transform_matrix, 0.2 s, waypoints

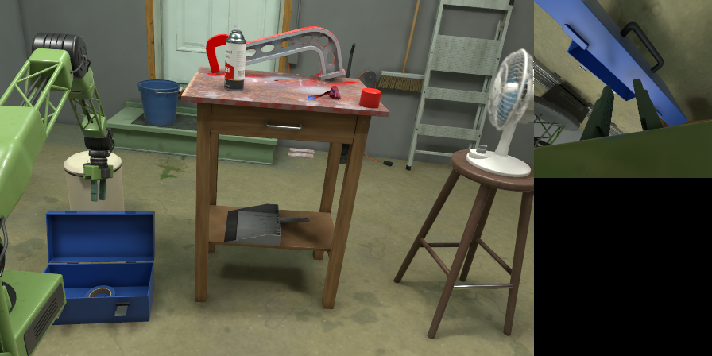R 908 96 359, -34 -4 -94, 88 -36 -31, 33. Base. Camera -526 -529 1203, 90 -1 -43, 2 -100 8
matrix: 0.323 0.882 -0.343 0.908 0.934 -0.356 -0.037 0.096 -0.155 -0.309 -0.938 0.359; gripper: 0.033
base: 0.000 0.000 0.000

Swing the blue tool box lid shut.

matrix: 0.193 0.887 -0.419 0.942 0.971 -0.233 -0.046 0.096 -0.139 -0.398 -0.907 0.350
